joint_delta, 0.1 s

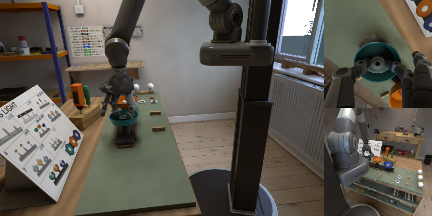R joints -42 46 -6 109 2 30 46, 469 309 131, 0 0 -100, 91 -41 0, 36, tips 0 -31 176, 30 101 174, 0 28 178, -30 95 176. Torso joints 891. Base. Camera 123 1091 476, 21 -91 -35, -98 -21 -3

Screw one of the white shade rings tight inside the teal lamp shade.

R511497512503481498462502t500498500i500500500m500502500r500500500
